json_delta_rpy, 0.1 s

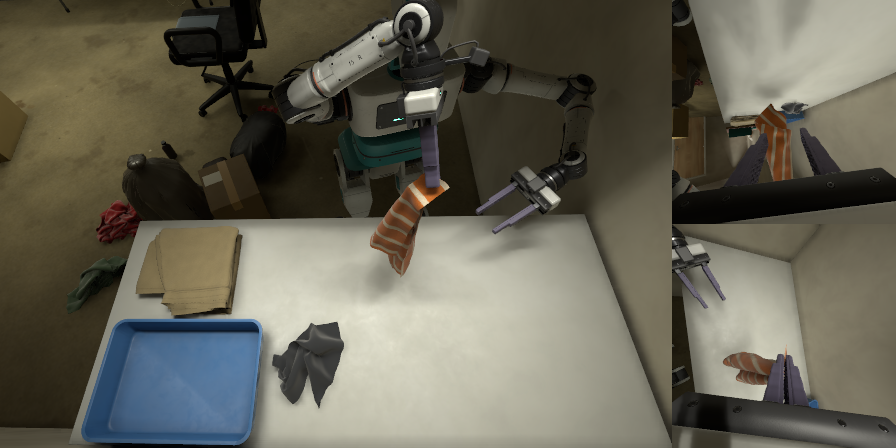R 512 -116 1333, 55 4 -84, 74 -49 46, 3. L 483 122 1014, 22 -92 -33, 97 24 0, 59. Base. Camera 847 -355 1869, -48 7 -88, 24 97 -5

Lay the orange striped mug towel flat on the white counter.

{"right": {"position": {"x": -1.4, "y": 0.2, "z": -0.4}, "rotation": {"roll": -2.3, "pitch": -0.1, "yaw": 3.2}, "grip": 0.04}, "left": {"position": {"x": 1.2, "y": 0.3, "z": 0.2}, "rotation": {"roll": -0.1, "pitch": -0.2, "yaw": -1.0}}}
